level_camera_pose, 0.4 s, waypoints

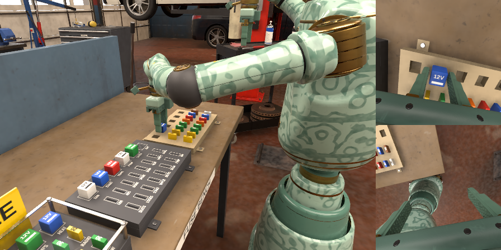R 239 127 1065, 0 100 0, 36 0 93, 110. L -98 384 794, 0 100 -1, 36 0 93, 36. Base. Camera 427, 0 43 90, 100 1 0
R560532516500600500536500593110 L475596448500600499536500593036 B500500500

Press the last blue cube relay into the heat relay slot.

L475596448500600500536500593000
